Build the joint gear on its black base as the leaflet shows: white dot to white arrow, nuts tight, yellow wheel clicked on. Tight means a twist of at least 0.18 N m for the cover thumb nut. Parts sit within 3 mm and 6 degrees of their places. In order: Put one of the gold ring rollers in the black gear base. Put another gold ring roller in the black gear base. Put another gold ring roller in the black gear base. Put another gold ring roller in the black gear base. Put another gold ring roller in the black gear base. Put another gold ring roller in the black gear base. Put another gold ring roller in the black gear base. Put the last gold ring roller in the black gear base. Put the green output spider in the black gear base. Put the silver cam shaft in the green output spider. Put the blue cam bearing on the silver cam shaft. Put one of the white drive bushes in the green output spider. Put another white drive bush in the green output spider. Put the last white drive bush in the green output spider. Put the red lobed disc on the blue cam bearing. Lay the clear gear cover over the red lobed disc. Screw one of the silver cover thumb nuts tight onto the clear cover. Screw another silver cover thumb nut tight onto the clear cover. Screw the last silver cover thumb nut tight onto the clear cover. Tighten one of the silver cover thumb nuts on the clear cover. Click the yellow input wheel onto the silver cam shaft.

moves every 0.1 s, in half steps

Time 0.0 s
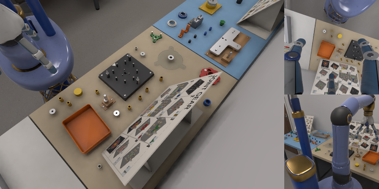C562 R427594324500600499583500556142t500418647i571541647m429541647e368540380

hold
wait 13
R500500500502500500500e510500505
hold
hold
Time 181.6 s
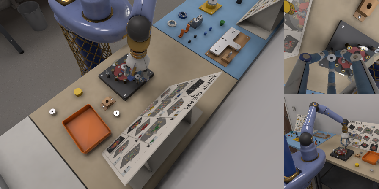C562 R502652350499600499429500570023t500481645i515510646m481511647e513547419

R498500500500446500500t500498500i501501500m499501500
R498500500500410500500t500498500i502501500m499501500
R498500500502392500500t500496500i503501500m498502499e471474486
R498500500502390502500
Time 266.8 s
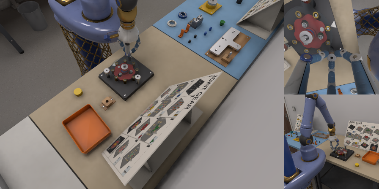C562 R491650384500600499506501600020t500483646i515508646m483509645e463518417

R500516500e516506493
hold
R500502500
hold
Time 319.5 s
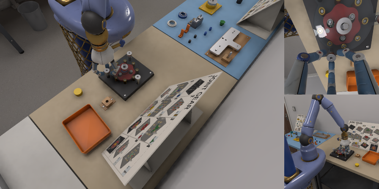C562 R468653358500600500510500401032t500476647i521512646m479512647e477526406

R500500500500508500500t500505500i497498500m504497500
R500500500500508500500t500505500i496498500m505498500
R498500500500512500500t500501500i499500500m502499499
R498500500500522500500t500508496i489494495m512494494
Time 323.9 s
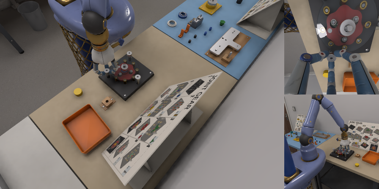C562 R468653358500600500515500401019t500483645i515507645m483510647e475526406

R500498500500580500500e528510506
R500498500500564500500i475492485m526483482
Ri474494485m523480482
Rt500520489i471493482m525476479
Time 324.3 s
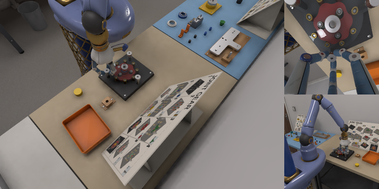C562 R468653358500600500480500402019t500483645i516505645m487514646e479527407

Rt500519490i472494484m523476481
Rt500522487i469493480m526474477
Rt500524485i466491477m529472473
Rt500525484i465491475m530471471
Ri465492476
R498496500m529471472
Rt500523487i468494480m526471475
Rt500525485i465493477m529470472
hold
R498498500500518500500m529469471
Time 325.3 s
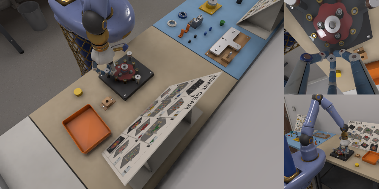C562 R468653358500600500480500402018t500484645i514505645m485513646e479527407

R498498500500548500500i466493477
R496496502500552500500
R496498502500530500500i467495478m528467470
Ri466497479m526465471
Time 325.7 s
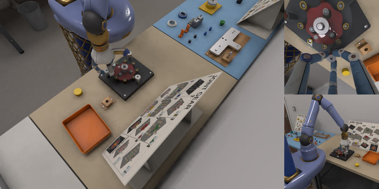C562 R468653358500600500454500411018t500484645i514503644m487515646e482528408

hold
Ri466499479m525464470
R496496502500514500500
R496496502500536500500t501526484i466501480m525463470
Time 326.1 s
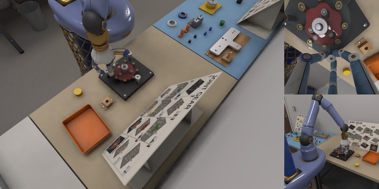C562 R468653358500600500449500414018t500484645i514503645m487515646e482528408

R496498502500540500500
R496498504500524500500t501526484i466502480m524462469
hold
Rt501526484i466503481m523460469
hold
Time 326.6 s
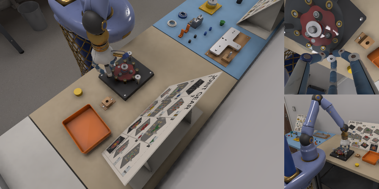C562 R468653358500600499438500422018t500484645i514503645m487515646e484528408

R496496504500500500500t500514493i481499491m517476485
R496498504500492500500t500499500i500499500m501500500
R496498504502486500500i501500500m499500500
R496498502502484500500t500499500i500502500m498500500
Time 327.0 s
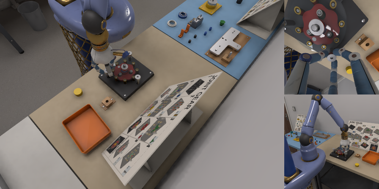C562 R468653358500600500443500418022t500482645i517503646m487517646e483528408

R498498502500484500500t500499500i499502499m497500500
R500500502500484500500t500498500i500502499m497501500
R500500500500488500500t500492500i505507500m493500500
Rt500493500i506509500m493498500
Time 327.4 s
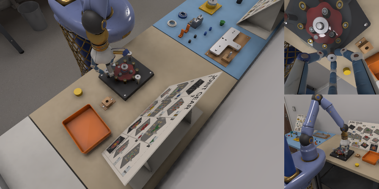C562 R468653358500600500452500412028t500479646i519506645m483517646e482528408

Rt500495501i505508501
Ri502504501m497498500
Ri500501501
Rm499499500
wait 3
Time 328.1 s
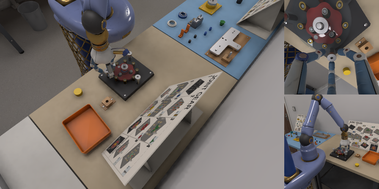C562 R468653358500600500452500412037t500473646i523513647m477514646e482528408

R500482500t500495500i504503500m495502500
R494466496
R473468484m496502500
R448482468
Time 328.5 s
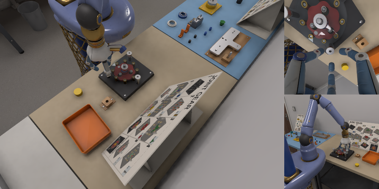C562 R464647356500600500452500412047t500469647i527516647m473516646e479526410

R431496455500498500500i501500500e487516457
R422508449
R420516450500498500500
R420522452
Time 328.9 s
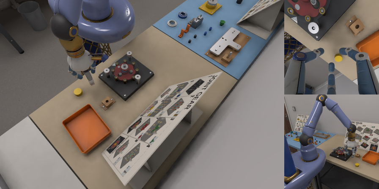C562 R448649345500600500453500412047t500469646i528516647m472516647e476530399

R429526457
R439528462
R456528473498498500500
R473526484
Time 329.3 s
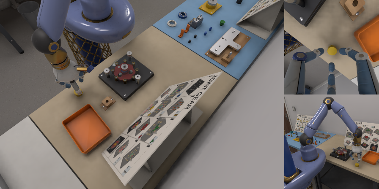C562 R436655338501600500454501411047t500469646i528516647m472516647e470536387

R487514493
hold
R500500500
hold
R500502500
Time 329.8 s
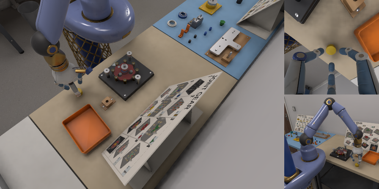C562 R435657337500600500454500411047t500469646i528516647m472516647e469538385

R500512502
R500526504
R500536502
R500536502
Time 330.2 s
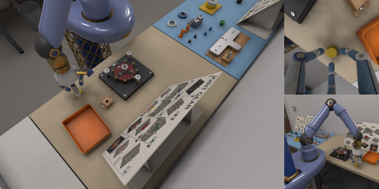C562 R435662338500600500454500411047t500469646i528516647m472516647e468540382

R500530500500502500500
R500524502
R500514500
hold
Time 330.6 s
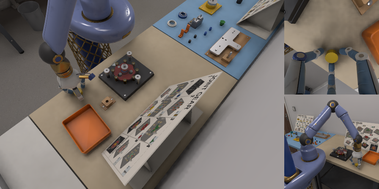C562 R435667338500600500454500411047t500469646i528516647m472516647e468543379

hold
hold
Rt500505500i496497500m504498500
hold
Rt500505500i495498500m504498500
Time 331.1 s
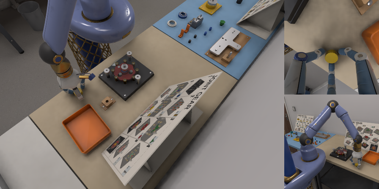C562 R435667338500600500454500411041t500472646i525514647m475515647e468543379

Rt500505500i495498500m504498500
Rt500504500i495498500m504498500
Rt500503500m504497500
Rt500505498i493496497m507495497
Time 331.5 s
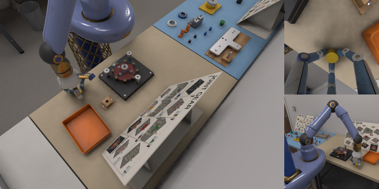C562 R435667338500600500454500411033t500476647i521512647m478513647e468543379

Rt500511495i486492493m514492493
Rt500512495i485491492m515491492
Rt500511495i486492493m514492493
hold
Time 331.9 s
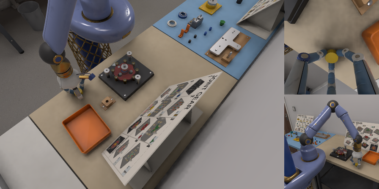C562 R435667338500600500454500411030t500477646i520511646m479512646e468543379

Rt500511495i486492493m515492493
Rt500512495i485491492m516492492
R504490504t500513494i483490491m517491491
R513470507m518490491
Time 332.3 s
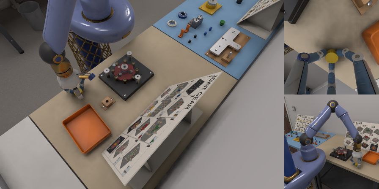C562 R436666338500600500454500411030t500478646i520511646m479512646e468542380

R531454514t500514494i482490491
R554446526502498500500i481489490m519490490e540464555
R573446537t500516492i479488488m521488488
R583446540
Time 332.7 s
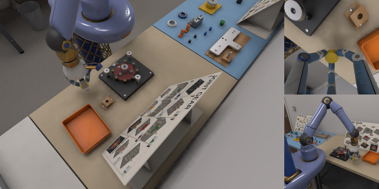C562 R446656343500600500455500411030t500478646i520511646m480512646e474534391

R585448542504500502500m521489489
R589450544t500517492i478488488m522488488
R591454544504498500500
R591456546i477487487m522487487
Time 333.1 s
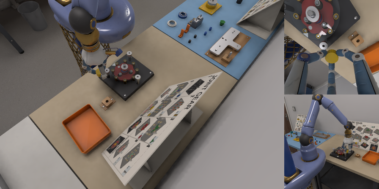C562 R462646351500600501455501411029t500478645i520511646m480512646e480527409

R587460544
R583468542504498500500
R571480535
R554492526
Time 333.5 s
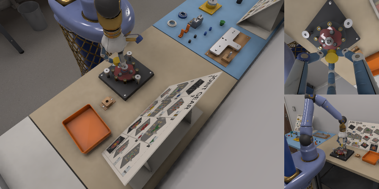C562 R481639361500600503456502410029t500478645i520511646m480512646e480522421

R533502516
R515508507
hold
R500502500
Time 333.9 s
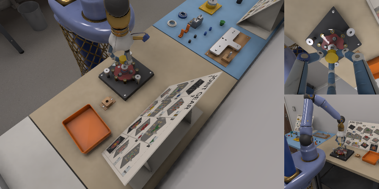C562 R487639364500600503456503410029t500478645i520511646m480512646e482523422

hold
hold
R502518500e520510493
R502532502502500502500
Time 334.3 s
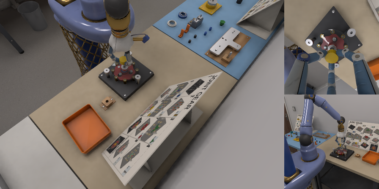C562 R487642364500600504456504410029t500478645i520511646m480512646e483524422

R504532502
R502524500
R498520500
R500518500
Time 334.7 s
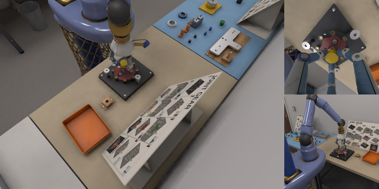C562 R487647364499600505456504410029t500478645i520511646m479512646e487526418

R500518500
R500516502
hold
R498506500t500518492i477488487m523488487
Ri476488487m524488487
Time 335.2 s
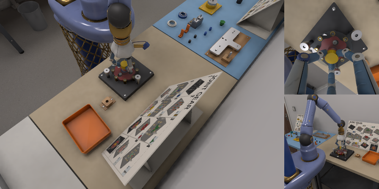C562 R487649364500600504456504410029t500478645i519511645m480511645e488527417

R500506500
hold
R500502500
R500498500
R500496500
R500492500
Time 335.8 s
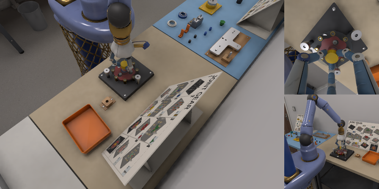C562 R487649364500600504456504410029t500478646i519511646m480512646e488527417

hold
Rt500517492i477488487m523488488
hold
hold
R500506500t500516493i478489488m522489488
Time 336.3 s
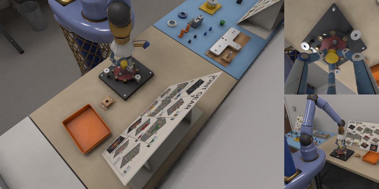C562 R487648364500600504456504410029t500478645i519511646m479512646e488527418

R500514500
hold
hold
R498504500
R498500500
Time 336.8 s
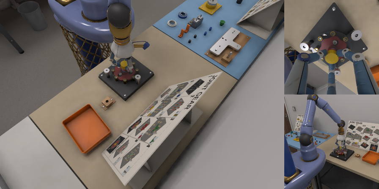C562 R487649364500600504456504410029t500478646i519511646m480512646e488527417

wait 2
Rt500512495i483491492m517491492
Rt500504499i494497498m506497498
Rt500499500i501500500m499500500
Rt500499500i501501500m499501500
Rt500498500i501501500m499501500
Rt500498500i501501500m499501500
Rt500495500i504502500m496502500
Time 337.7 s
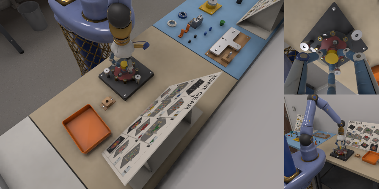C562 R487649364500600504456504410035t500475646i522513646m477513646e488527417

Rt500495500i505503500m496502500
Ri504502500
Rt500498500
hold
hold
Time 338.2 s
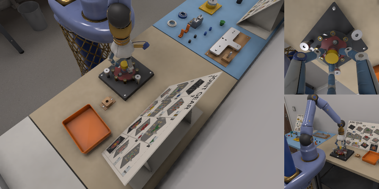C562 R487649364500600504456504410045t500470646i527515646m474515646e488527417

R500478500t500496500i503502500m497502500
R500456500t500490500i508505500m492505500
R499434508t500486500i512507500m488507500
R493424517t500483500i515508500m485508500
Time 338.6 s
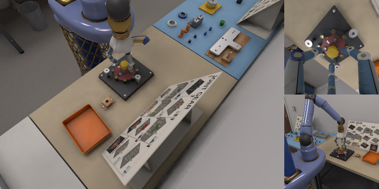C562 R487641365500600504456504410062t500461646i533519646m467519646e483523422

R486424527t500487500i512507500m488507500
R480430535
R482446535
R486464529
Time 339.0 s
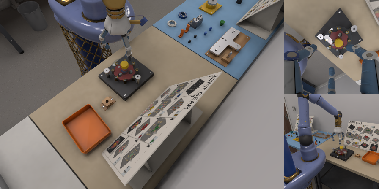C562 R484626371500600504456504410088t500448646i545526646m455526646e464516431

R493482517
hold
hold
hold
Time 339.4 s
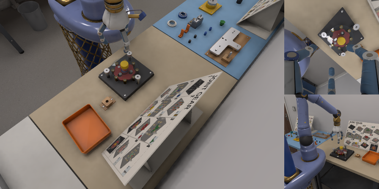C562 R483624373500600504456504410088t500448646i545526646m455526646e457515432

hold
hold
hold
hold
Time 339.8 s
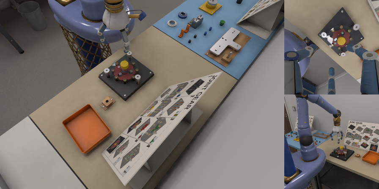C562 R483624373500600504456504410088t500448646i545526646m455526646e458515432

hold
hold
hold
hold
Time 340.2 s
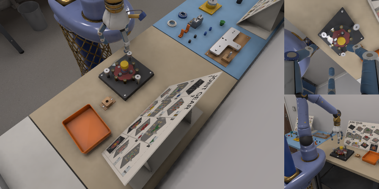C562 R483624373500600504456504410088t500448646i545526646m455526646e458515432

done
